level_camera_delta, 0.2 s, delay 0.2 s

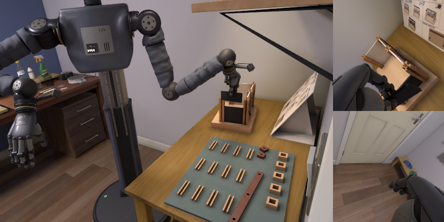R -467 412 640, 0 100 0, 12 0 -99, 96, tips 15 -12 123, 21 106 124, 4 106 125, -13 107 122, -28 104 102. L 287 426 1076, -12 99 7, -59 -2 -81, 2, tips 15 -37 125, 24 -53 126, 7 -55 125, -10 -42 59, -22 -41 53. Base. Camera 664, -4 42 91, 100 9 0

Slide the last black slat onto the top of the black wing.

R500500500 L523487547501478500498t501493498i498504499m500502499r500500500l500500500
